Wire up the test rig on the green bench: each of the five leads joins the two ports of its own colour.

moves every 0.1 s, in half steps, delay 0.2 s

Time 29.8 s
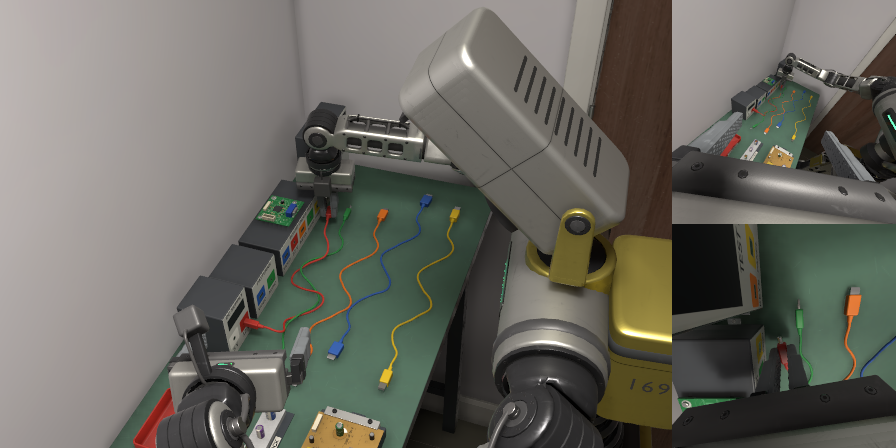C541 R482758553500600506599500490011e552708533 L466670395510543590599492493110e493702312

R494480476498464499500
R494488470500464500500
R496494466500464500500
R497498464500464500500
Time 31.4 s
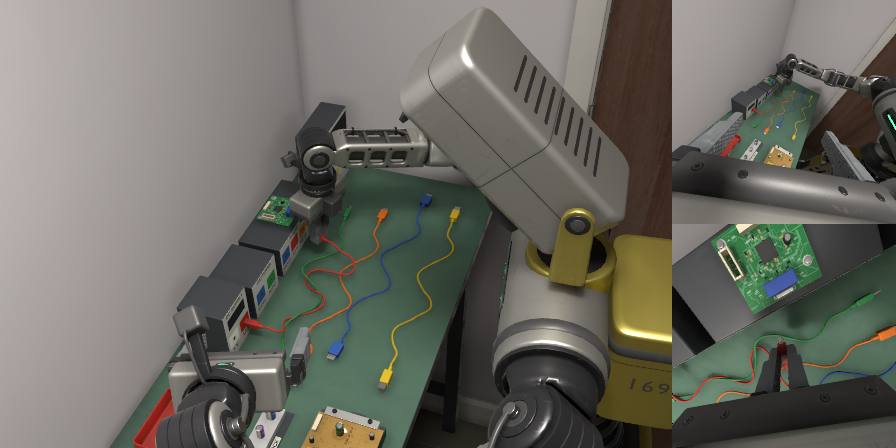C541 R477754527494600503554501584011e551709533 L466670395510543590599492493110e493701312

R482520508500482500500
R488512504500490500500
hold
hold
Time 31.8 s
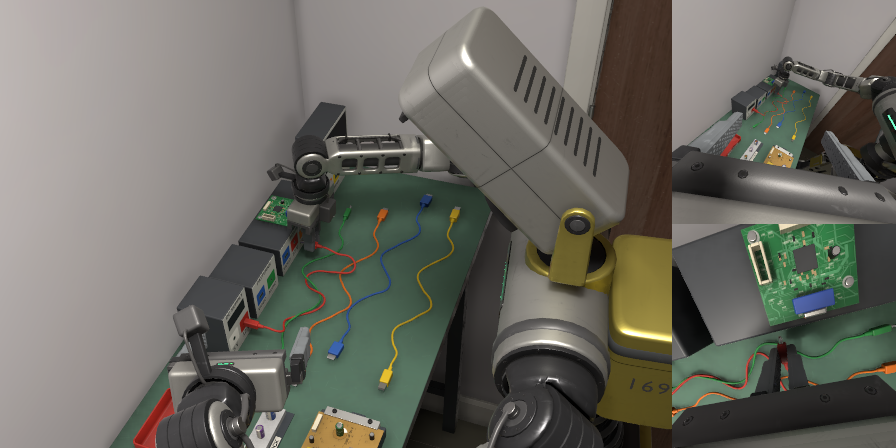C541 R473759528494600502538501592011e548710531 L466670395510543590599492493110e493701312

hold
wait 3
R497500501
R495500502
R490500503
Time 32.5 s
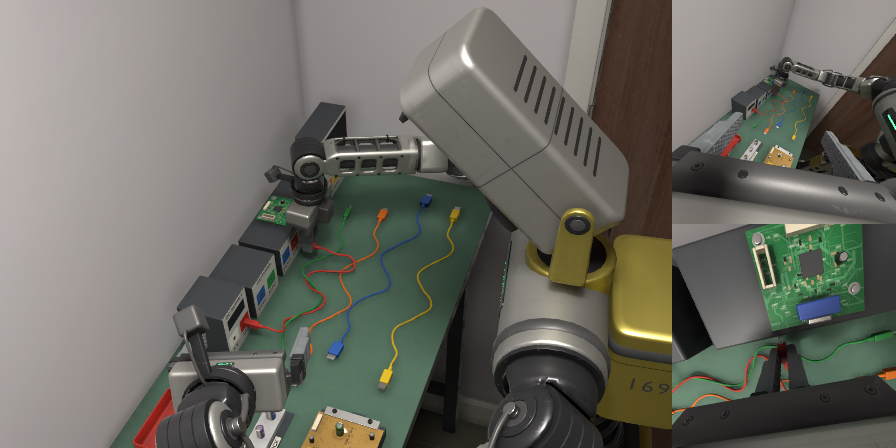C541 R472759528494600502538501593011e548710531 L466670395510543590599492493110e493701312

R488500504
R488500504
R490500505
R490500505
